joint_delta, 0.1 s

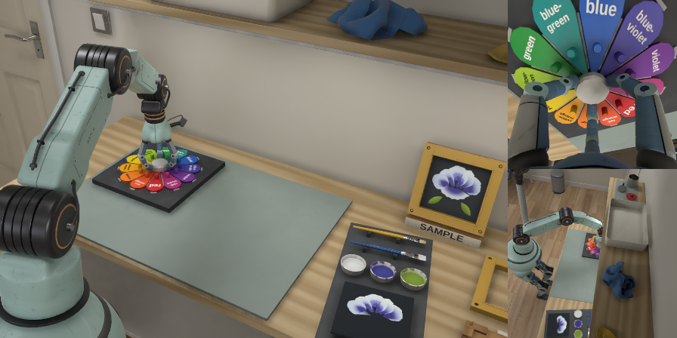R joints -21 54 65 -4 54 168, 580 235 54, 0 -1 -100, -81 -59 0, 48, tips 0 -32 146, 27 16 146, -28 16 146. Torso joints 282. Base. Camera -472 -698 912, 73 42 -54, 50 -86 1

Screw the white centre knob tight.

R500498501500501487488t500499500i501501501m499501500 B500500500
